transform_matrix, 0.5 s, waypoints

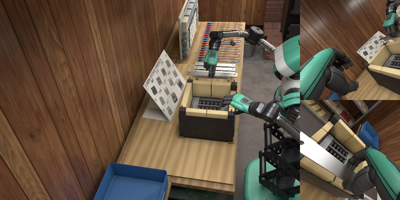R 494 -66 287, 13 2 -99, 1 100 2, 32, tips 14 21 124, 24 68 125, 6 68 126, -10 43 56, -22 42 51. L 361 361 407, 47 -33 -82, -68 46 -57, 42, tips 15 -18 125, 22 -75 126, 4 -75 125, -13 -76 122, -28 -77 109. Base. Camera 347 1456 1360, 27 -73 -63, -96 -26 -11
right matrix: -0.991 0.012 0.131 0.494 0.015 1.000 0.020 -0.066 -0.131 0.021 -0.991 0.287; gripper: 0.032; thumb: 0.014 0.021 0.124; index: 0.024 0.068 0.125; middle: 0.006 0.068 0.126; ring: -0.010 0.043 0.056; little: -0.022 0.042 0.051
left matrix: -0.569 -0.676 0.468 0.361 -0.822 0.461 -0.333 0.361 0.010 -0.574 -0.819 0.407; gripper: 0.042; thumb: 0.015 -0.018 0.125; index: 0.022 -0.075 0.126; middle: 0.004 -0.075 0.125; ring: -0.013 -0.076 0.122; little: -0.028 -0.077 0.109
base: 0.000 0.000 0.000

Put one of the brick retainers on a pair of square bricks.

right matrix: -0.989 0.012 0.149 0.493 0.012 1.000 0.004 -0.065 -0.149 0.006 -0.989 0.277; gripper: 0.017; thumb: 0.017 0.050 0.116; index: 0.022 0.055 0.121; middle: 0.005 0.052 0.119; ring: -0.010 0.043 0.055
left matrix: -0.569 -0.675 0.470 0.360 -0.823 0.461 -0.334 0.361 0.009 -0.576 -0.817 0.406; index: 0.021 -0.075 0.126; ring: -0.013 -0.075 0.122
